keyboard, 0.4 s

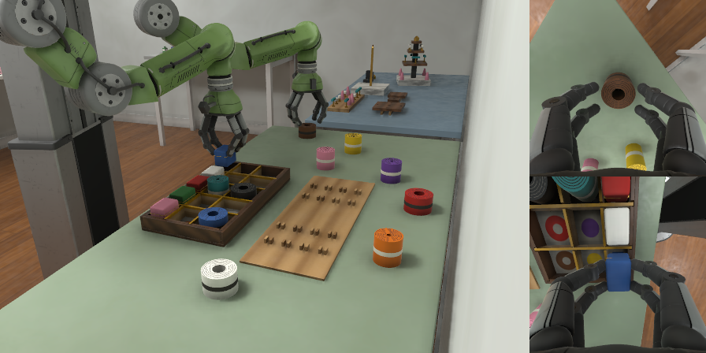R -112 358 1075, 0 100 0, -92 0 40, 30, tips 18 -22 146, 18 24 147, -18 24 146, -18 -22 146. L 123 381 1411, 0 100 0, 93 0 36, 54, tips 19 35 147, 18 -35 147, -18 -35 147, -18 35 147. Base. Camera 439, -1 38 93, 100 3 0

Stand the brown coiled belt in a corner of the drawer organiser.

R> f27 x14 L> f14
